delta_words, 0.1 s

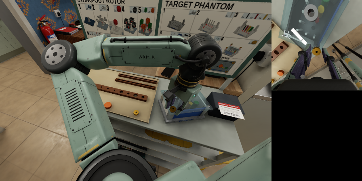R 160 369 246, 0 100 0, 55 0 -84, 34. Base. Head -23 47. Camera 1348, 0 73 68, 100 0 0

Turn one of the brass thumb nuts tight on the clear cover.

R right 0 ccw 28 B500500500
